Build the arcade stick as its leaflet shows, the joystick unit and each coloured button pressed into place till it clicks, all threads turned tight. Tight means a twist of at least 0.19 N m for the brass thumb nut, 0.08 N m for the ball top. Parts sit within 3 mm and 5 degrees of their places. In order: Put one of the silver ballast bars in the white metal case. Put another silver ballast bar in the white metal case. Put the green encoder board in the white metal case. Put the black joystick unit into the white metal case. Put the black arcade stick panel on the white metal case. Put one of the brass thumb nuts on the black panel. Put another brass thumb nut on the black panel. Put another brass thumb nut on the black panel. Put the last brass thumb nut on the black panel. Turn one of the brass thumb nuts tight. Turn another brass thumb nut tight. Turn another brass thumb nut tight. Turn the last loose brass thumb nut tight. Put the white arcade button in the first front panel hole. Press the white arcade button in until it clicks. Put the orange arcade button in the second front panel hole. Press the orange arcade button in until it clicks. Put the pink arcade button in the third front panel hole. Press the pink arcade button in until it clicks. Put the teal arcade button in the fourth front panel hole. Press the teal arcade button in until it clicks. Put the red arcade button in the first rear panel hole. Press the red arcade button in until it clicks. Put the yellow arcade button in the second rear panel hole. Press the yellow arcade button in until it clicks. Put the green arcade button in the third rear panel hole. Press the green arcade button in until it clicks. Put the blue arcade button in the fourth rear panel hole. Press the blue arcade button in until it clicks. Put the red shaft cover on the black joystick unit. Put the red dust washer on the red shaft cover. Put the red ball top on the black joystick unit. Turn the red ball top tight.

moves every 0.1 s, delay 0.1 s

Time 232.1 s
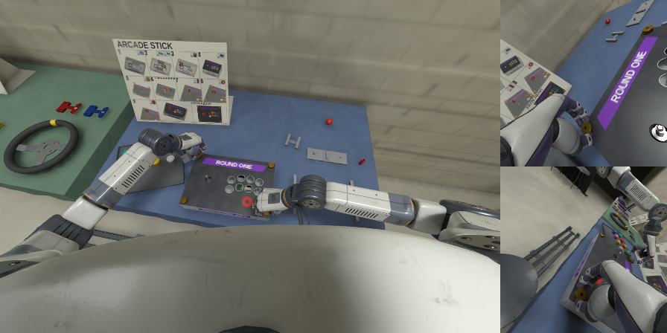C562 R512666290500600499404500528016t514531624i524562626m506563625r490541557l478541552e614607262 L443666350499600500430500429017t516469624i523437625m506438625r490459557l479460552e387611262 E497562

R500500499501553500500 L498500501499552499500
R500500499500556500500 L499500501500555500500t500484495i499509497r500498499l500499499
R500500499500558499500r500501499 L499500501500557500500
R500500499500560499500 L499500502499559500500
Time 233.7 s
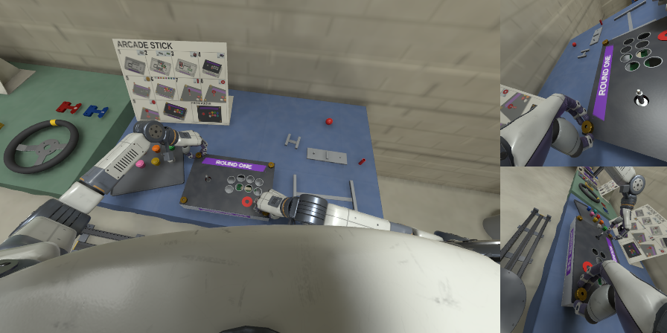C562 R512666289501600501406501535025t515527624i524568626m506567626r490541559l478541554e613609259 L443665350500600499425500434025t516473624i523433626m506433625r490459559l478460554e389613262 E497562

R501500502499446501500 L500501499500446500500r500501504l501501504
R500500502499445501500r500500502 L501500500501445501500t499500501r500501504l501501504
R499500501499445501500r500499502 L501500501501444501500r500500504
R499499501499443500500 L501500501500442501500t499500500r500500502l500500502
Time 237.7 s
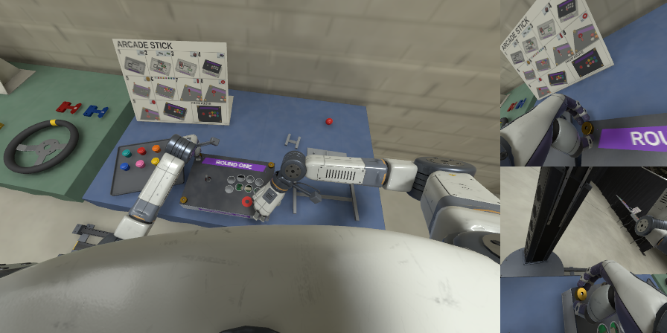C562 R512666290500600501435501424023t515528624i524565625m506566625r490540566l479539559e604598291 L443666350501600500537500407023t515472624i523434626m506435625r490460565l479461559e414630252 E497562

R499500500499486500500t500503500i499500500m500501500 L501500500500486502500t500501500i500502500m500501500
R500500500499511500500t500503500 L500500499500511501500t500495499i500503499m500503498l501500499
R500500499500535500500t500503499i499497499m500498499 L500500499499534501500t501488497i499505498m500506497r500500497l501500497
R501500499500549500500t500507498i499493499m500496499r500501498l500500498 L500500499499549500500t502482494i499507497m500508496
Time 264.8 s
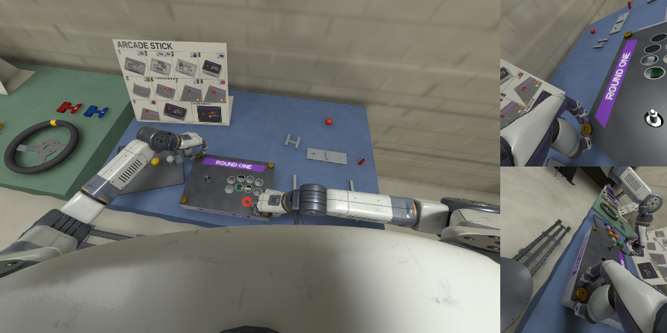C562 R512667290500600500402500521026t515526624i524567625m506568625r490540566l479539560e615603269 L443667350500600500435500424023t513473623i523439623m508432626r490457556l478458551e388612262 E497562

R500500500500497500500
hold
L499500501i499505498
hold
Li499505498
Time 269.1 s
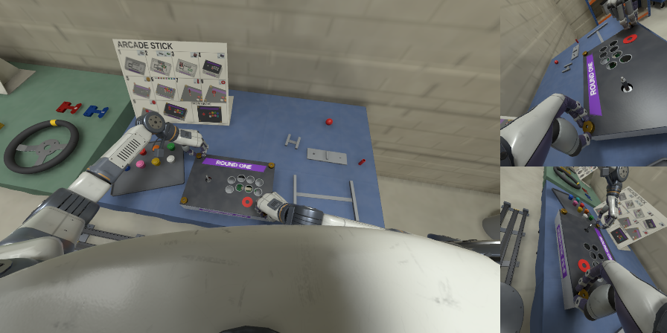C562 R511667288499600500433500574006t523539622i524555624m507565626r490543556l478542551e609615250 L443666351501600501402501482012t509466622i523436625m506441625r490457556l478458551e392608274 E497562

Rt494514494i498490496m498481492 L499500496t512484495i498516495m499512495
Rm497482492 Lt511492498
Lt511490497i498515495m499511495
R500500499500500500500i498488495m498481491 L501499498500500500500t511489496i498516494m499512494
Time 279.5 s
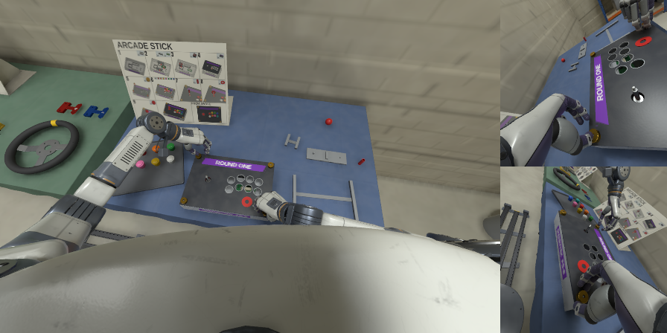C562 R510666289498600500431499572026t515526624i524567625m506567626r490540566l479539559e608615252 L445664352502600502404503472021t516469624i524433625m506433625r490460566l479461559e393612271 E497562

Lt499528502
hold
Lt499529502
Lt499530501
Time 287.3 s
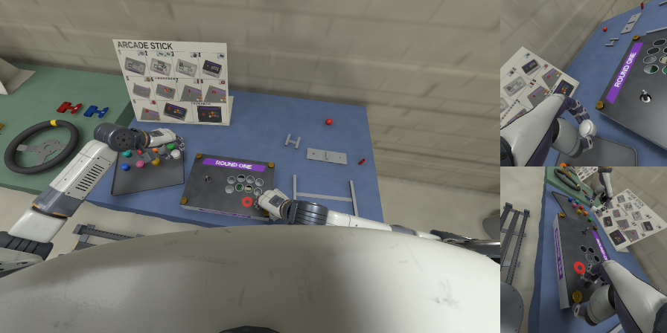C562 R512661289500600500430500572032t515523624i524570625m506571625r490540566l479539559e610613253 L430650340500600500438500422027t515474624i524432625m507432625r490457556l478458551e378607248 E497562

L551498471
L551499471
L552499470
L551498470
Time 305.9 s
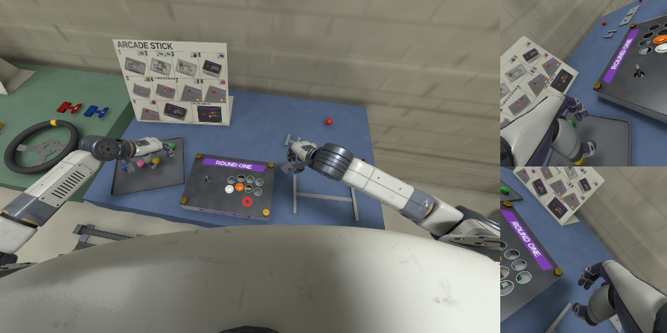C562 R536645327500600500480500598032t515523624i524570625m506571625r490540566l479539559e615606263 L406658339500600500438500421046t515484624i524423626m506423625r490460566l478461559e369596244 E497562

L445505512
L446506512
L448510512
L454516510
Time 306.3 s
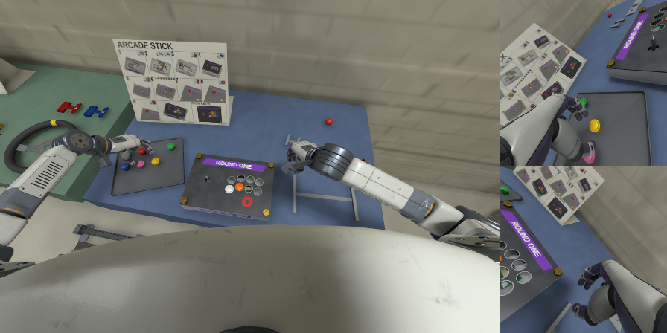C562 R536645327500600500480500598032t515523624i524570625m506571625r490540566l479539559e615606263 L387660344500600500438500421046t515484624i524423626m506423625r490460566l478461559e369595246 E497562

L470521507
L486521503
L497514501
hold
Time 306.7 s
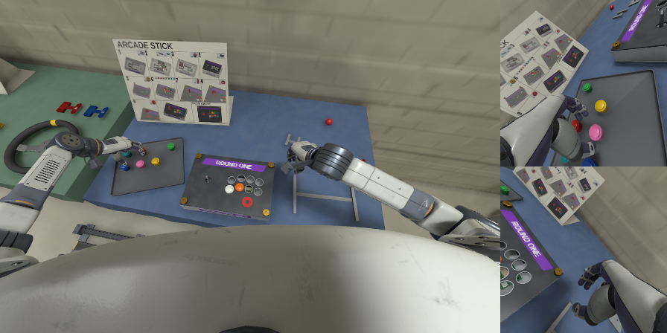C562 R536645327500600500480500598032t515523624i524570625m506571625r490540566l479539559e615606263 L376668346501600500438500421046t515484624i524423626m506423625r490460566l478461559e373599251 E497562

hold
hold
hold
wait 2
L500509500
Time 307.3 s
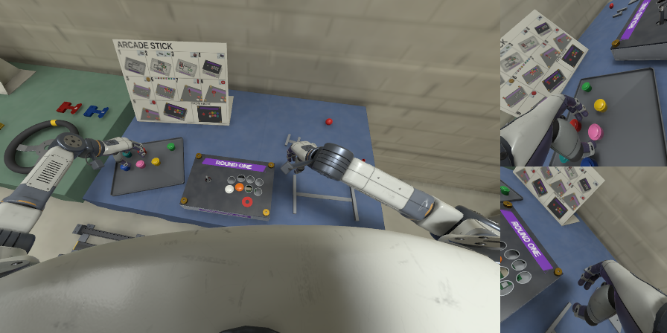C562 R536645327500600500480500598032t515523624i524570625m506571625r490540566l479539559e615606263 L376668346500600500438500421046t515484624i524423626m506423625r490460566l478461559e373599252 E497562

L500519500
L500523500
L500520500
L500513500
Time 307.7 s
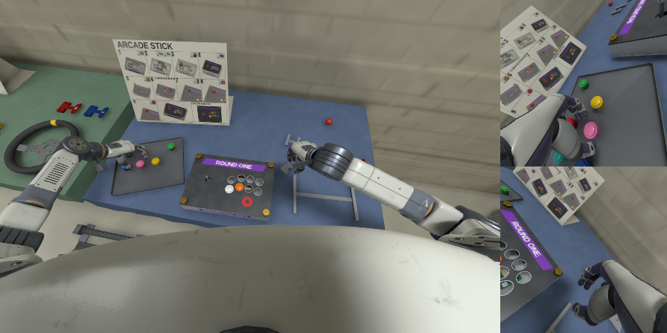C562 R536645327500600500480500598032t515523624i524570625m506571625r490540566l479539559e615606263 L376675346500600500438500421046t515484624i524423626m506423625r490460566l478461559e376603254 E497562

hold
hold
Lt500494500i500507500m500506500
Lt500498500i500502500m500501500
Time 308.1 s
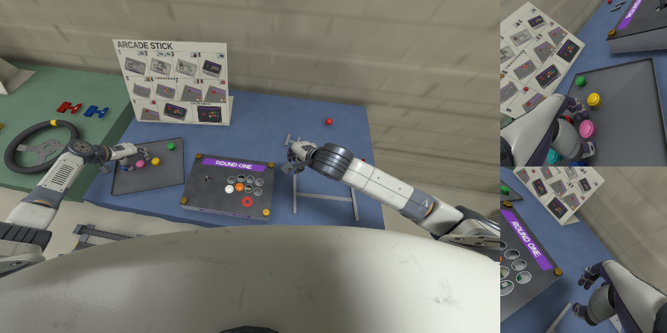C562 R536645327500600500480500598032t515523624i524570625m506571625r490540566l479539559e615606263 L376677346500600500438500421044t515483624i524424626m506424625r490460566l478461559e377603254 E497562

Lt500493499i499504499m500503499r500500499l500499499
Lt500496500i500507500m500505500r499500500l501500500
Li500506500m500505500r500500501
Lt500498500i500505500m500504500r500500501l500500501
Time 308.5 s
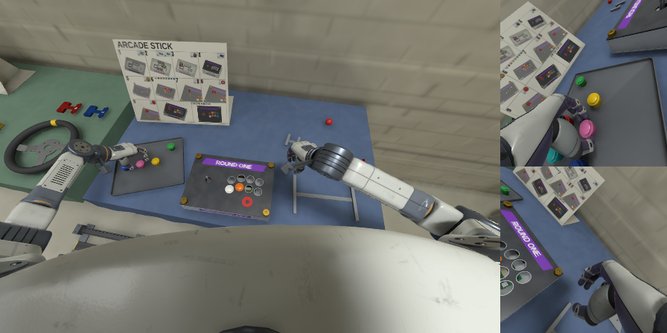C562 R536645327500600500480500598032t515523624i524570625m506571625r490540566l479539559e615606263 L376677346500600500438500421032t515477624i524432626m506430625r490460566l479461559e377603254 E497562

Lt500497500i500503500m500505500
Lt501500500i500502500m501500500
Lt500495499i500504499m500501499r500500499l500500499
Lt501490498i499505498m500503498r500500497l501500497
Lt501487497i499506498m500505498
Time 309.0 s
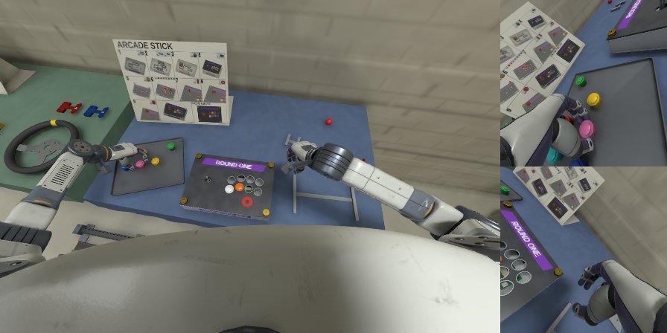C562 R536645327500600500480500598032t515523624i524570625m506571625r490540566l479539559e615606263 L376677346500600500438500421029t515477624i524433626m506432625r490460566l478461559e377603254 E497562

Lt501491499i499505499m500503500r500500497l501499497
Li499506499m500504500r500500497l501499497
Lt500491498m500504499r500500497
Lr500500497l500500498
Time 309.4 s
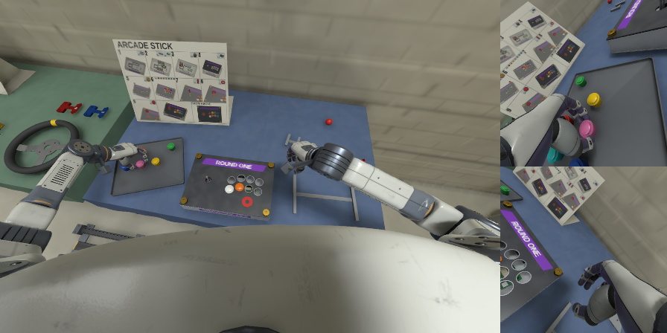C562 R536645327500600500480500598032t515523624i524570625m506571625r490540566l479539559e615606263 L376677346500600500438500421028t515476624i524433626m506432625r490460561l479460555e377603254 E497562

hold
L500494500t501490498r500499497l500500498
L500484500t501489498l500499498
L501469499m500504499r500499497
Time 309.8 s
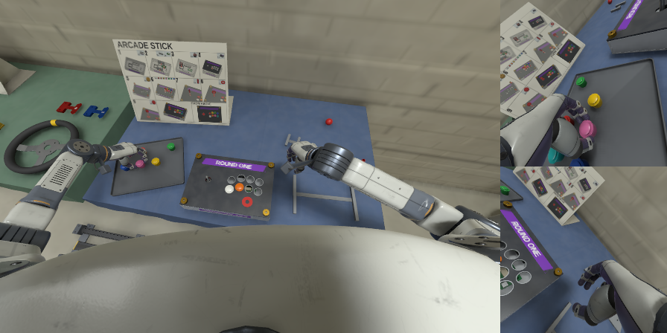C562 R536645327500600500480500598032t515523624i524570625m506571625r490540566l479539559e615606263 L376675346500600500438500421028t515475624i524434626m506432625r490459558l479460553e376602253 E497562

L505456498i499507499l500499499
L514451496i499507498r500499498l500499499
L527454493t501488497i499509498m500506498
L540466489t502486497m500507498r499498499
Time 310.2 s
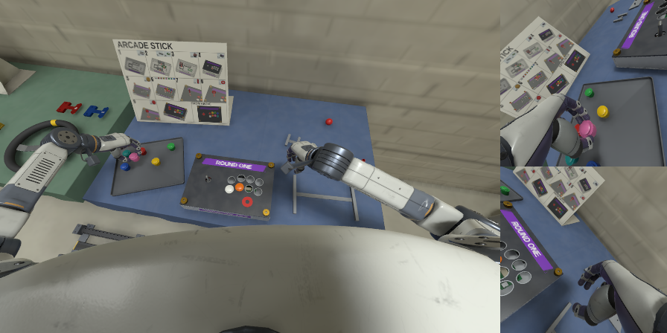C562 R536645327500600500480500598032t515523624i524570625m506571625r490540566l479539559e615606263 L380659345499600500438500421027t515475624i524434626m506433625r490458556l478458551e370596249 E497562

L549478487
L554489486
L556496485
L555499485
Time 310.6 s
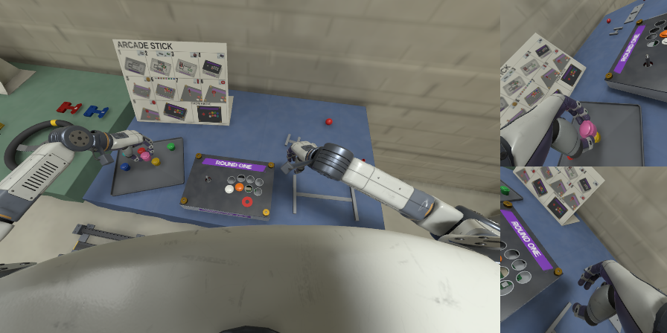C562 R536645327500600500480500598032t515523624i524570625m506571625r490540566l479539559e615606263 L402651339499600500438500421027t515475624i524434626m506433625r490457556l478458551e367591243 E497562

L556499485
L556499485
L556499485
L556499485
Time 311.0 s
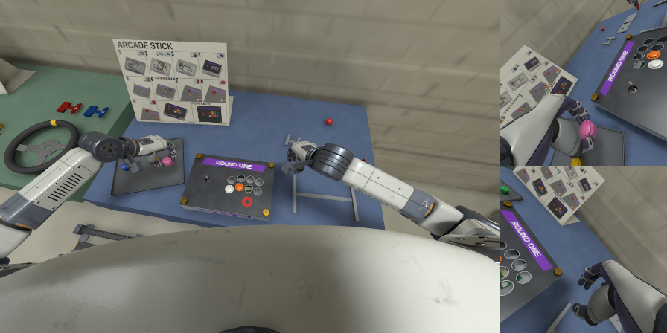C562 R536645327500600500480500598032t515523624i524570625m506571625r490540566l479539559e615606263 L425650333500600500438500421027t515475624i524434626m506433625r490457556l478458551e370597243 E497562

L556499485
L556499485
L556499485
L556498485
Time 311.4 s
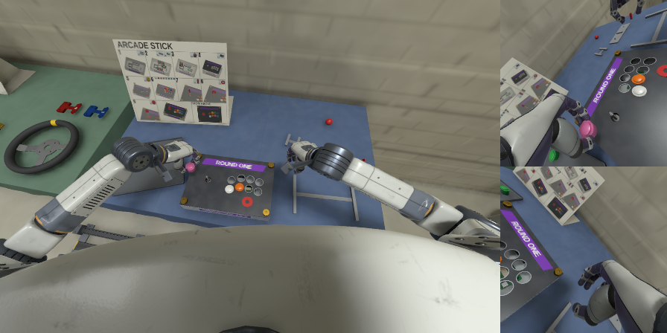C562 R536645327500600500480500598032t515523624i524570625m506571625r490540566l479539559e615606263 L448650327500600500438500421027t515475624i524434626m506433625r490457556l478458551e379608246 E497562

L556498486
L556499485
L556499485
L556499485
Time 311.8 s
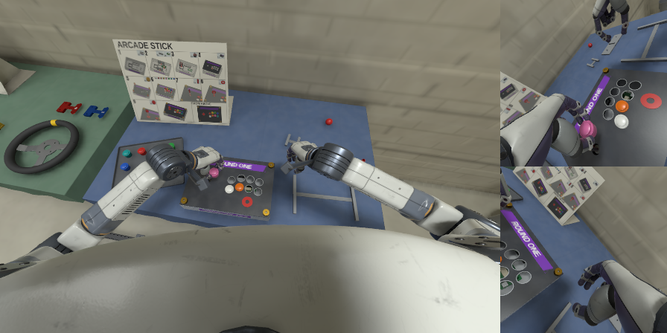C562 R536645327500600500480500598032t515523624i524570625m506571625r490540566l479539559e615606263 L468649321500600500439500421027t515475624i524434626m506433625r490457556l478458551e389617250 E497562

L556499485
L553506485
L547517487
L534526490
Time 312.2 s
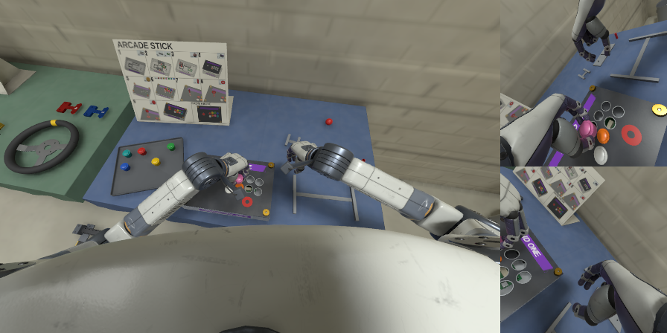C562 R536645327500600500480500598032t515523624i524570625m506571625r490540566l479539559e615606263 L489651316500600500438500421027t515475624i524434626m506433625r490457556l478458551e407627253 E497562

L518526495
L505520498
L500510500
L499503500
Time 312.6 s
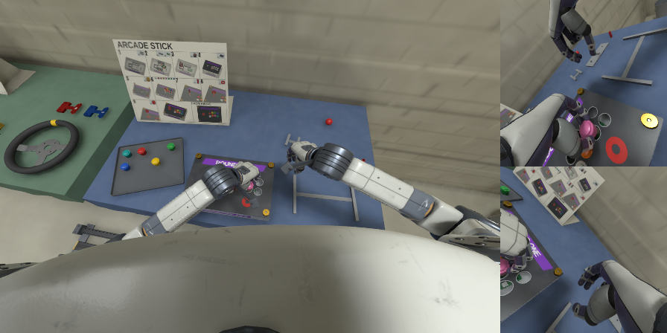C562 R536645327500600500480500598032t515523624i524570625m506571625r490540566l479539559e615606263 L496660314500600500438500421027t515475624i524434626m506433625r490457556l478458551e414630251 E497562

hold
L500500500
hold
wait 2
L500506500
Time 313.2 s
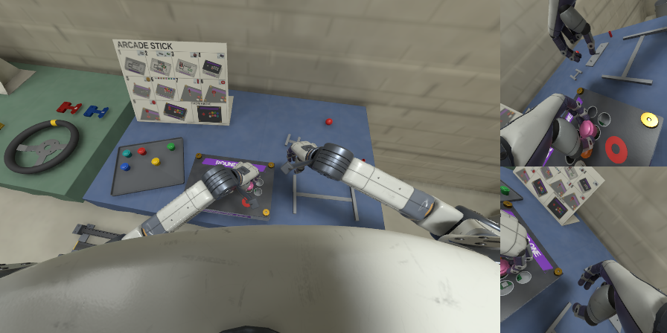C562 R536645327500600500480500598032t515523624i524570625m506571625r490540566l479539559e615606263 L496660314500600500438500421027t515475624i524434626m506433625r490457556l478458551e414630251 E497562

L499513500
L499517500
L499514500
L500509500
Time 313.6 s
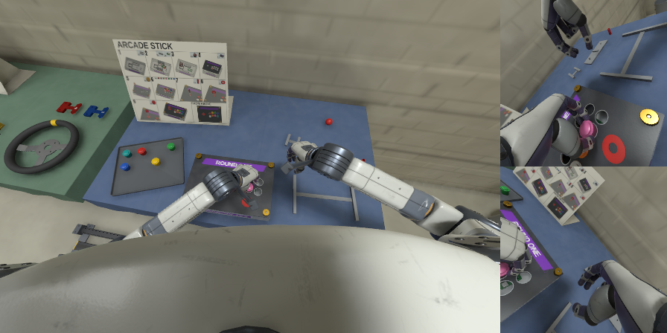C562 R536645327500600500480500598032t515523624i524570625m506571625r490540566l479539559e615606263 L496665314500600500438500421027t515475624i524434626m506433625r490457556l478458551e414630249 E497562

hold
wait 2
Lt501492498i499504499m500503499
Lt501500500i500501500m500501500
Lt500502500i500498500m500498500
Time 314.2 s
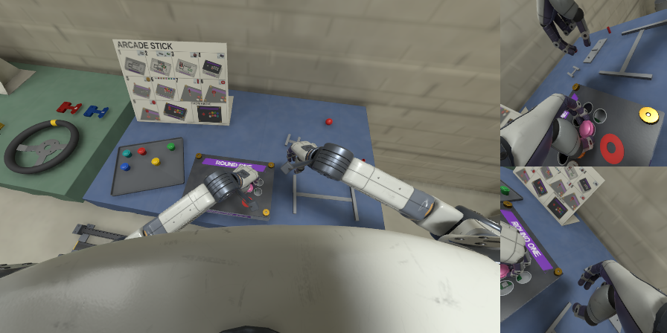C562 R536645327500600500480500598032t515523624i524570625m506571625r490540566l479539559e615606263 L496666314500600500438500421027t515476624i524434626m506433625r490457556l478458551e414631249 E497562

Lt500504500i500496500m500496500
Lt500505500i500491500m500494500r500501502l500501501
Lt500503500i500493500m500495500r501503503l500500503
Lt500501500i500497499r500502506l500501504
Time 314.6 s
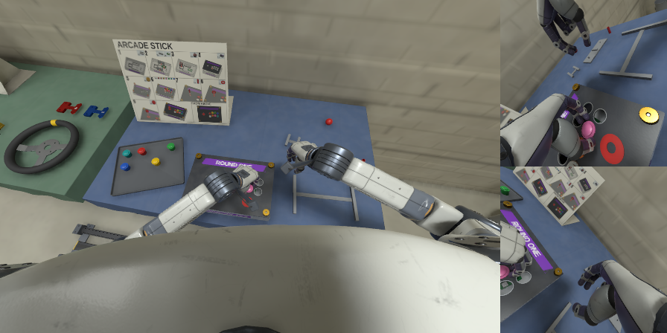C562 R536645327500600500480500598032t515523624i524570625m506571625r490540566l479539559e615606263 L496666314500600500438500421035t515480624i524430626m506429625r490457556l478458551e414631249 E497562

Lt500499500m500499500r500501504l501503504
L500497500l501502505
L500490501r500500502
L504488506r500500502
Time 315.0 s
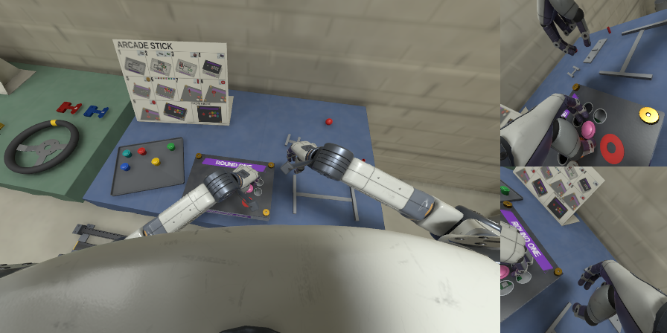C562 R536645327500600500480500598032t515523624i524570625m506571625r490540566l479539559e615606263 L496666314500600500438500421039t515480624i524427625m506426625r490460562l479461557e414630249 E497562

L511491513r500500502l500500502
L513499515r500500502
L509506511r500500502
L504511505r500500502
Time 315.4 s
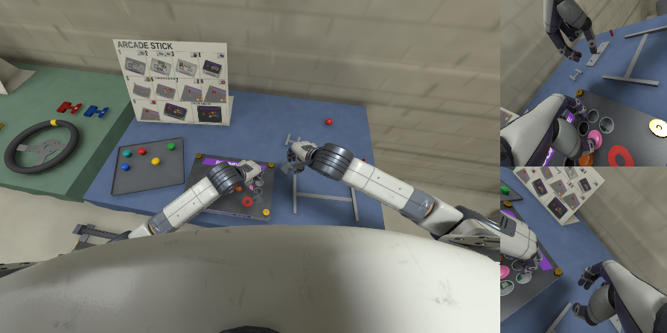C562 R536645327500600500480500598032t515523624i524570625m506571625r490540566l479539559e615606263 L500663318500600500438500421039t515480625i524427625m506426625r490460564l478461560e418631254 E497562

L501512501
L499511500
Lt500498500
Lt500497500
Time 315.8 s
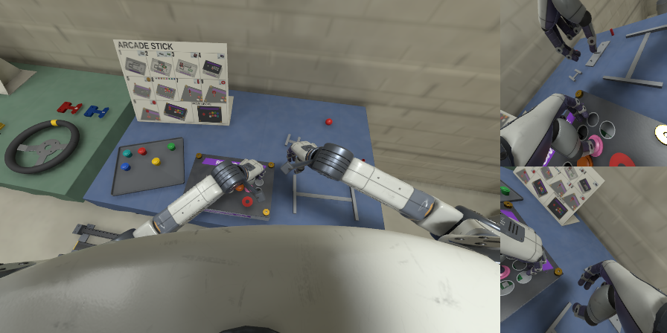C562 R536645327500600500480500598032t515523624i524570625m506571625r490540566l479539559e615606264 L501665320500600500438500421040t515481624i524427625m506426625r490460566l478461560e419631255 E497562

hold
Lt501496500
hold
Lt501496500
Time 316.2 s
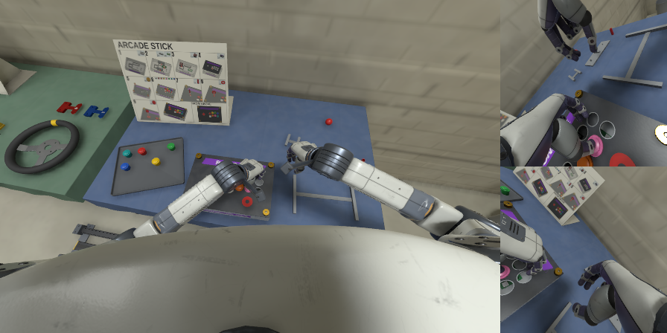C562 R536645327500600500480500598032t515523624i524570625m506571625r490540566l479539559e615606264 L501665320500600499438499421040t515482624i524427625m506426625r490460566l478461560e419631255 E497562

L499509499t501495500
L499501499
L499489500
L499471501
L500454500t500501500
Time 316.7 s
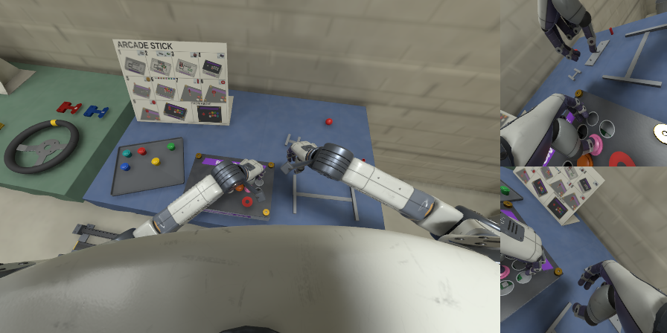C562 R536645327500600500480500598032t515523624i524570625m506571625r490540566l479539559e615606263 L500662319499600499438499421036t515477624i524427625m506426625r490460566l478461560e419631255 E497562

L500448499t500502500
L500449500t500503500
L500460500
L500472500
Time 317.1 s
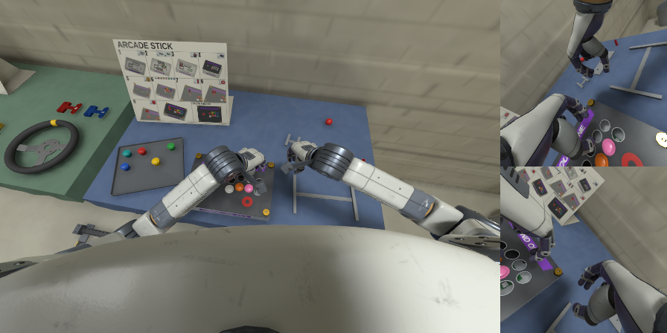C562 R536645327500600500480500598032t515523624i524570625m506571625r490540566l479539559e615606263 L500642319500600500438500421038t515479624i524427625m506426625r490460566l478461560e422629263 E497562

L500486500
hold
hold
hold
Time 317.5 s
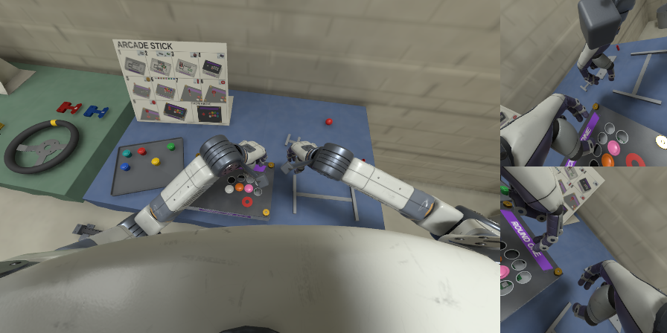C562 R536645327500600500480500598032t515523624i524570625m506571625r490540566l479539559e615606263 L500637319500600500438500421038t515480624i524427625m506426625r490460566l478461560e423629265 E497562

L500501500
R500505500e500504500 L500505500e499504501
R500512500e500512500 L500513500e499512501
R500521500e500520500 L500521500e499519500
R500526501e500523499 L500526500e499523498
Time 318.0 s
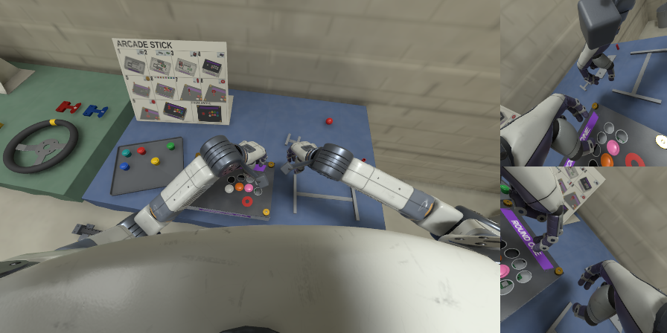C562 R536645327500600500480500598032t515523624i524570625m506571625r490540566l479539559e615606263 L500637319500600500438500421038t515480624i524427625m506426625r490460566l478461560e422629265 E497562

R500528500e500524498 L500528500e498523497
R500525500e500523499 L500525500e499522499
R500522500e500522500 L500523500e500522500
R500521500e500522500 L500521500e500522500
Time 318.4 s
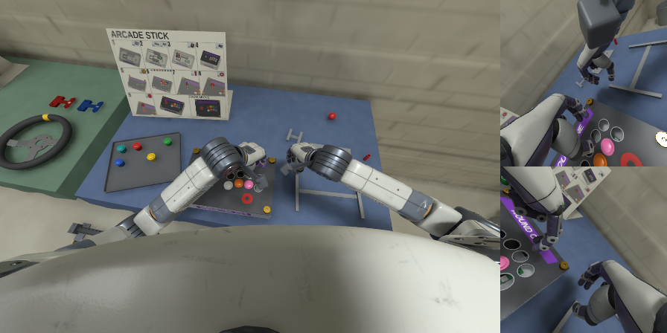C562 R536647327500600500479500598032t515523624i524570625m506571625r490540566l479539559e615606263 L500639319500600500438500421038t515480624i524427625m506426625r490460566l478461560e422629264 E497562

R500519500e500521501 L500518500e501521501
R500513500e501518502 L500512500e502519503
hold
hold
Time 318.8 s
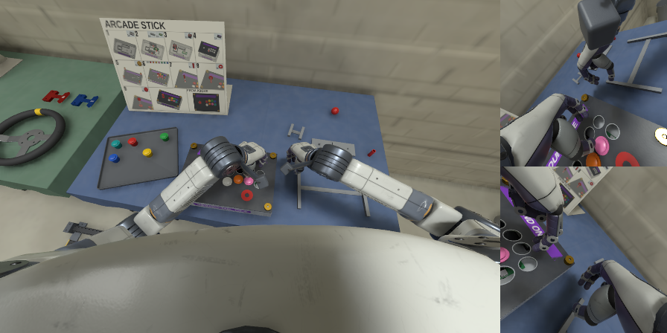C562 R536645327500600500480500598032t515523624i524570625m506571625r490540566l479539559e615606263 L500638319500600500438500421038t515480624i524427625m506426625r490460566l478461560e422629264 E497562

hold
hold
hold
R507496499 L499491501t500504500i500496500m500496500
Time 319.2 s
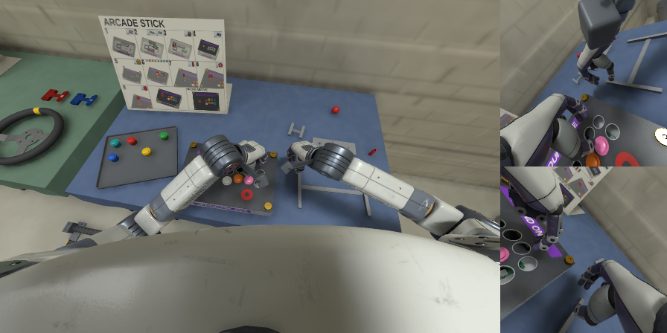C562 R536645327500600500480500598032t515523624i524570625m506571625r490540566l479539559e615606263 L500637319500600500438500421038t515480624i524427625m506426625r490460566l478461560e422629265 E497562

R516491497 L495480502
R529484496 L482475505
R537479494 L466479509
R542475494 L453489514
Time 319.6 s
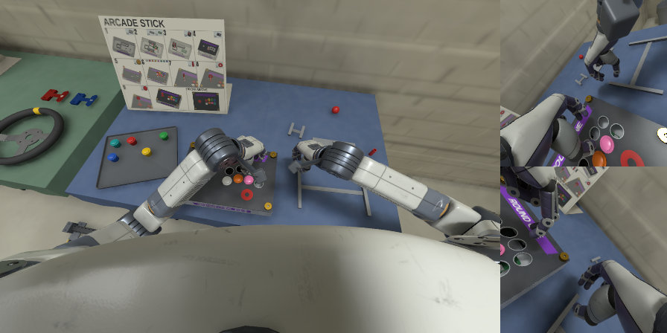C562 R544640326500600500480500598032t515523624i524570625m506571625r490540566l479539559e624595259 L495629321500600500438500421046t515483624i524423625m507422625r490460566l478461560e419626268 E497562

R543474494 L447500516
R544474494 L445507516
R544475493 L446507516
R543475493 L446507516
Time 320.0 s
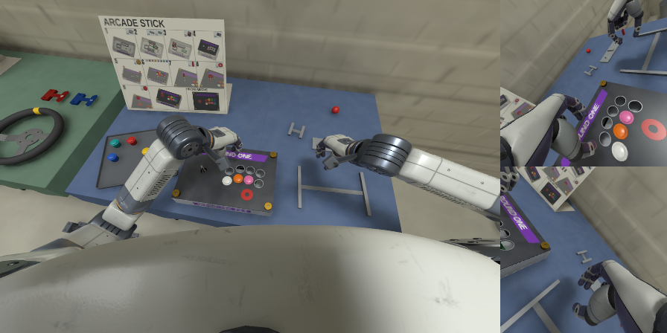C562 R562630323500600500480500598032t515523624i524570625m506571625r490540566l479539559e637565251 L475629327500600500438500421046t515484624i524423625m507422625r490460566l478461560e402622263 E497562

R540477494e502398489 L445508517
R529489497 L446508517
R518502498 L446507517
R508507499 L447507516
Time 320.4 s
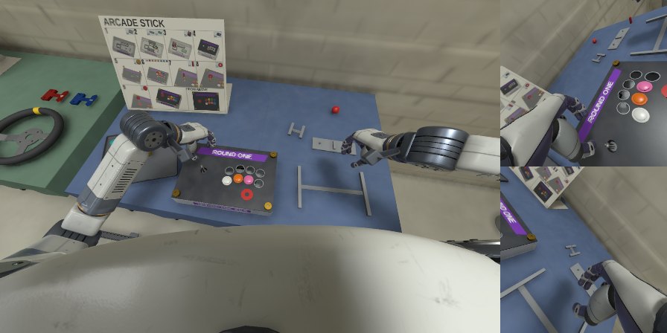C562 R576623321500600500480500598032t515523624i524570625m506571625r490540566l479539559e637536248 L453632334500600500438500421046t515484624i524423625m507422625r490460566l478461560e389615256 E497562

L446508516
L446507516e482485488
L445507517e485487491
L446508516e487488495
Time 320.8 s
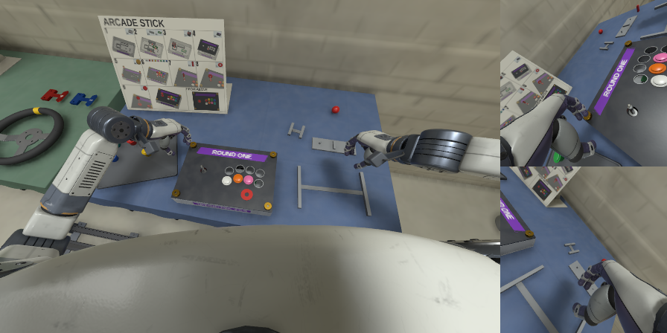C562 R577624321500600500480500598032t515523624i524570625m506571625r490540566l479539559e637536248 L433634339500600500438500421046t515484624i524423625m507422625r490460566l478461560e382610252 E497562

L445508517e488488498
L446507517e491489501
L445507517
L446507516
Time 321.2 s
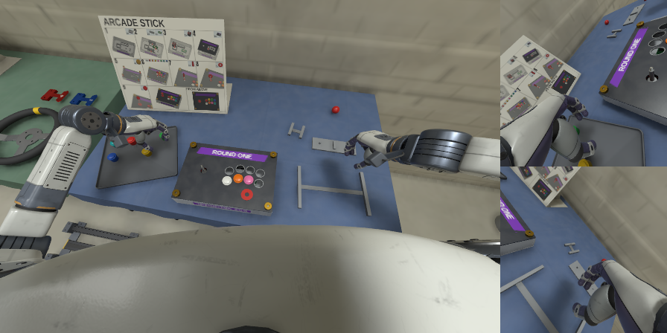C562 R577624321500600500480500598032t515523624i524570625m506571625r490540566l479539559e637536248 L408638347500600500438500421046t515484624i524423625m507422625r490460566l478461560e376604251 E497562

L446507516
L446507516
L446507516
L446507516
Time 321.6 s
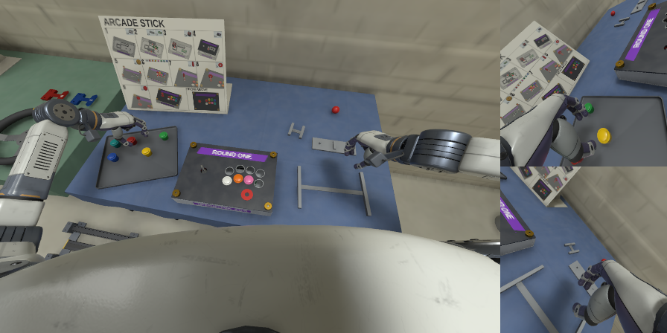C562 R577624321500600500480500598032t515523624i524570625m506571625r490540566l479539559e637536248 L386641353500600500438500421046t515484624i524423625m507422625r490460566l478461560e375600257 E497562

L446507517
L446507517
L450508515
L465513510
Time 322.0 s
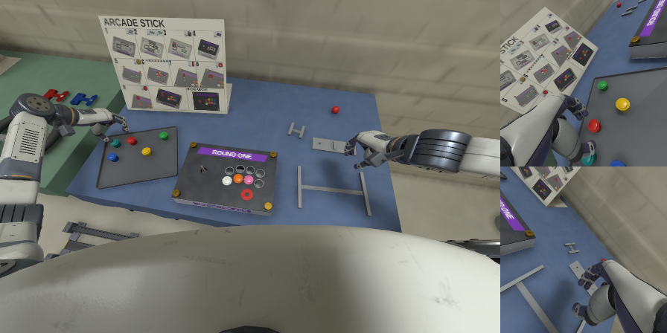C562 R577624321500600500480500598032t515523624i524570625m506571625r490540566l479539559e637536248 L364643360501600500438501421046t515484624i524423625m507422625r490460566l478461560e377595270 E497562

L481516505
L492512502
hold
hold
